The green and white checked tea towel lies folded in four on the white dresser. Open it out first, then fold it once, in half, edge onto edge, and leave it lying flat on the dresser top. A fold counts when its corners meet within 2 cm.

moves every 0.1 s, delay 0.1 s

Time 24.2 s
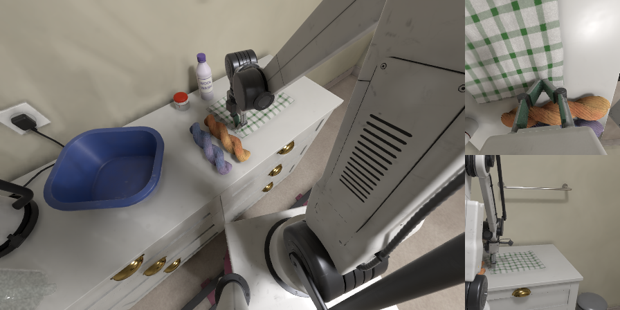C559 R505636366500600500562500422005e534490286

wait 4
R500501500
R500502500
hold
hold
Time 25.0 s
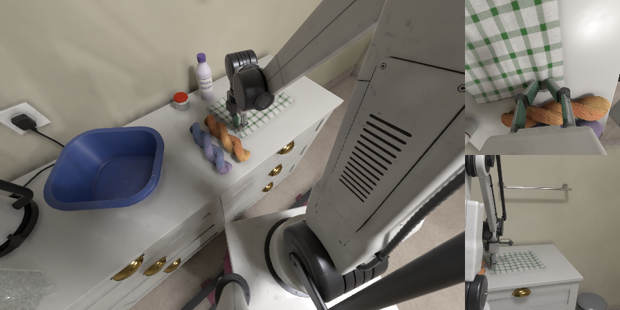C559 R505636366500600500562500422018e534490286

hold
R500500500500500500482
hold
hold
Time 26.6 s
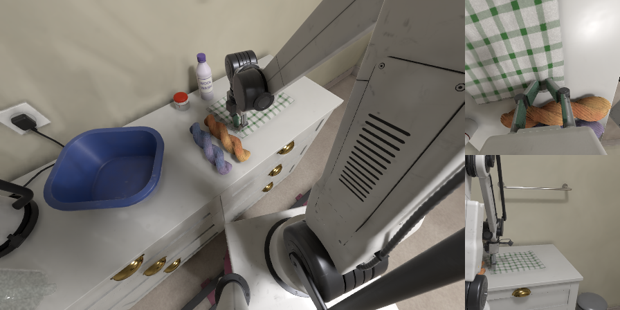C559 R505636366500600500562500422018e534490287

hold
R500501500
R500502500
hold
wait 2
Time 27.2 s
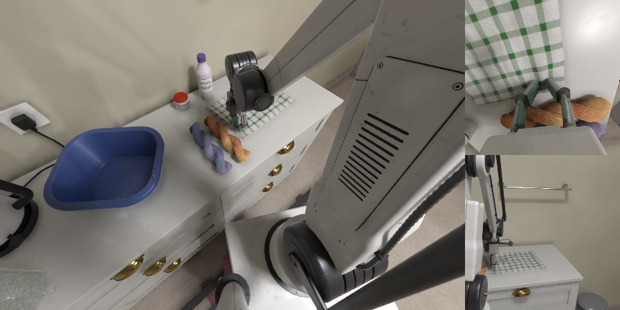C559 R505637366500600500562500422018e534490287

R500500500500500500482
hold
hold
hold
hold
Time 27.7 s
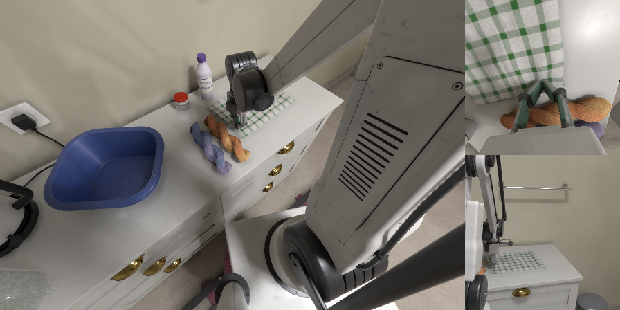C559 R505637366500600500562500422000e534490287

hold
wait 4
R500500500500500500518
hold
hold
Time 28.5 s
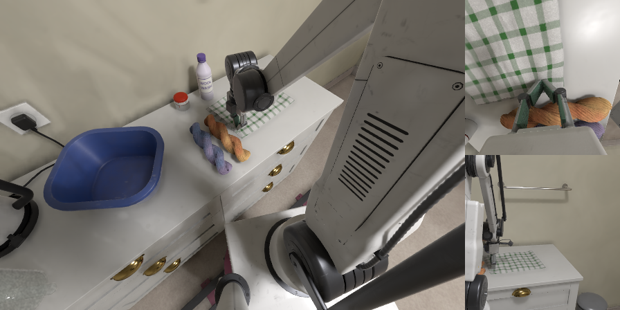C559 R505637366500600500562500422000e534490287

hold
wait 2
R500501500
hold
hold
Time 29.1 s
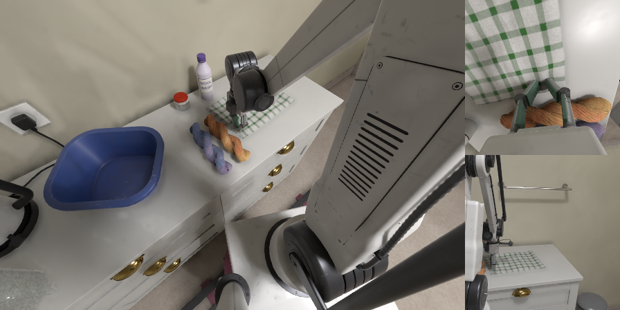C559 R505637366500600500562500422018e534490287

R500501500
R500501500500500500482
hold
hold
hold
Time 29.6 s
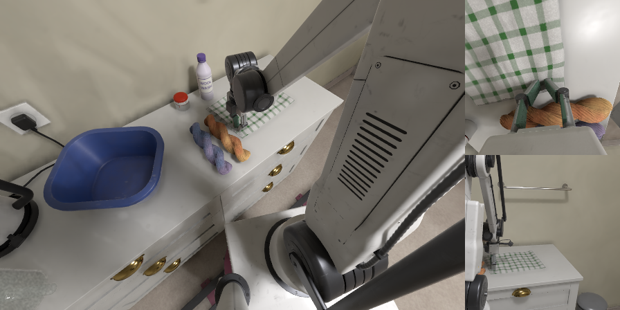C559 R505637366500600500562500422006e534490288

hold
hold
hold
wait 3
R502499499500500500520
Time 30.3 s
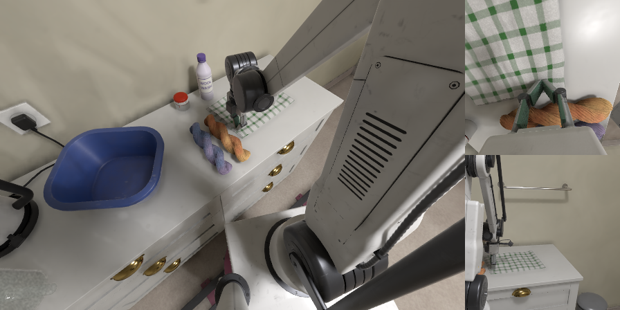C559 R505637366500600500562500422000e534490288

R503498498500500500533
hold
hold
hold
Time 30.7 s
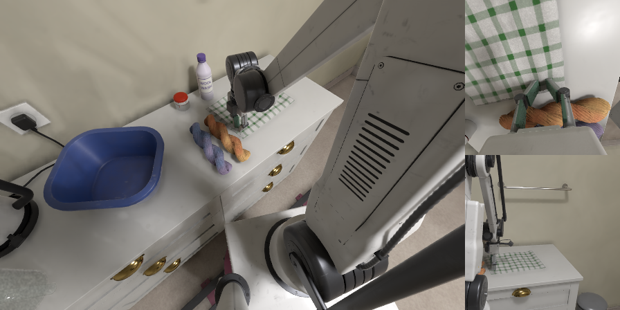C559 R506637366500600500562500422023e534490287

hold
R500501500
R500502500
R500503500
R500503500
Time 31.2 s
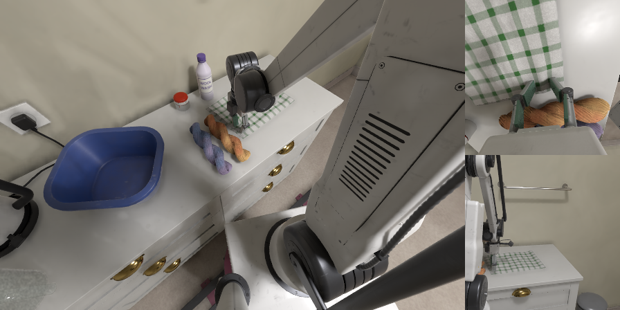C559 R506637366500600500562500422033e534490287

R500503500
hold
hold
R500501500500500500493
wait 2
R500502500500500500504
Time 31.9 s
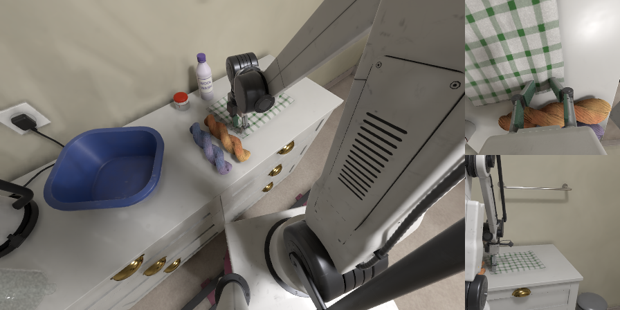C559 R506638366500600500562500422033e534490288

hold
R500501501500500500504
hold
hold
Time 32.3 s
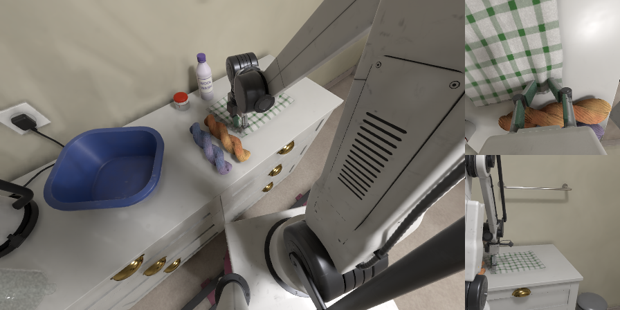C559 R506638366500600500562500422026e534490288

R500501500500500500493
hold
R500502500
hold
R500502500500500500493
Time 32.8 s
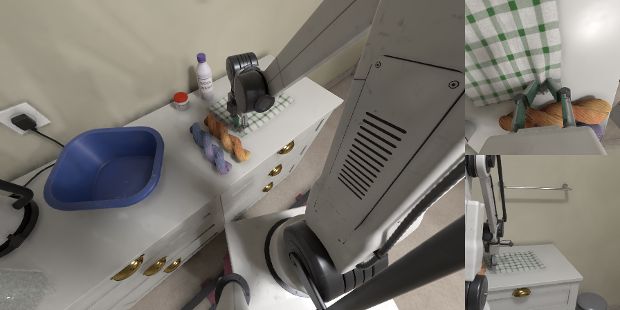C559 R506638366500600500562500422019e534490288

hold
hold
hold
R499501500500500500495
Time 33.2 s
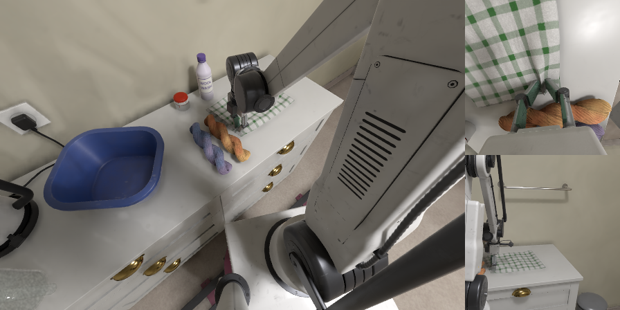C559 R506638366500600500562500422013e534490288

hold
R499501501
hold
R500502501500500500495
R500501500501500500495
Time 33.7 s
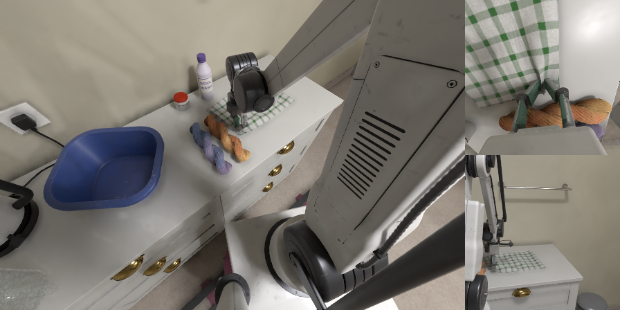C559 R506638366500600500562500422010e534490288

R500501500501500500495
hold
R500502500500500500500
hold
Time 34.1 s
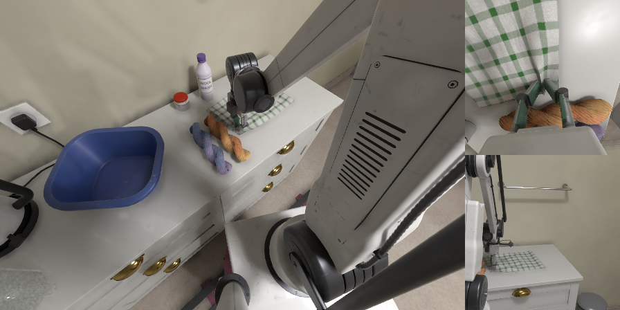C559 R506638366500600500562500422008e534490288

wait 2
R502494503
R505487505
R509477508
R512470509
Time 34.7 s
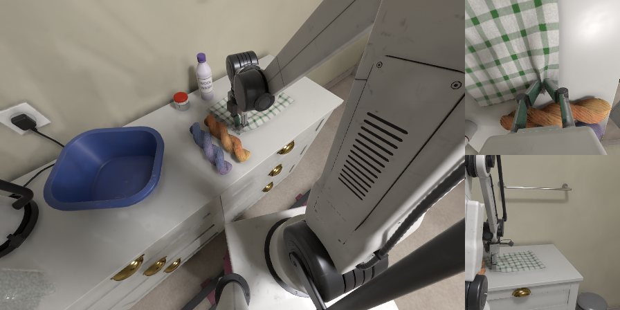C559 R506636367500600500562500422008e534490287

R512471509
R510476507
R506484505
hold
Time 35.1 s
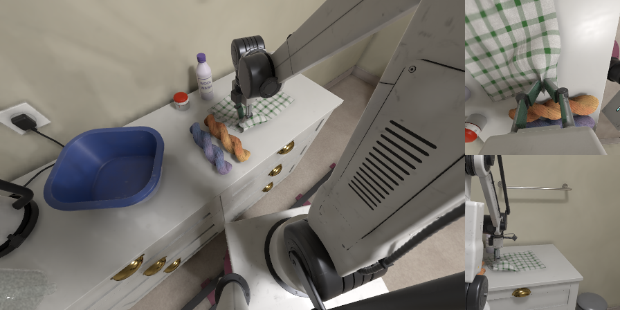C559 R510628369500600500562500422008e538488281

hold
hold
hold
R497508496
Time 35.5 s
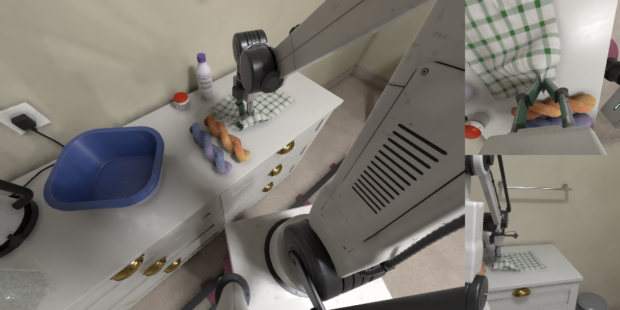C559 R511626370500600500562500422008e538487279

R493516493
R489524490
R488527489
R490527490
